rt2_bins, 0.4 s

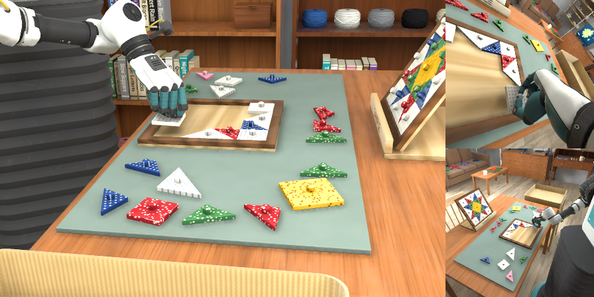R 220 -428 50, 0 0 -100, 45 -89 0, 3, tips 17 33 106, 19 57 108, 7 44 64, -10 42 57, -21 41 52. Base. Camera -15 -1432 414, 31 87 -39, 94 -34 -3

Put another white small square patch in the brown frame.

0 128 127 110 128 128 128 255 128 128 128 128 128 128 128 128 128 128 128 128 128 128 128 128 128 128
